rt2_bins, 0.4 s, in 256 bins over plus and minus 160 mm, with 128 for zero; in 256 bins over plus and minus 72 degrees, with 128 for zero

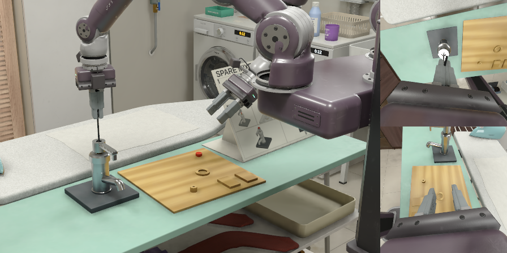R 443 66 1045, 16 76 -63, 97 0 25, 40. L 505 412 1102, 0 0 -100, -28 -96 0, 3. Base. Camera -834 1079 1621, 76 -55 -35, -58 -81 0

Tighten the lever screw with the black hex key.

0 128 128 128 128 128 128 146 128 129 125 128 128 128 255 128 128 128
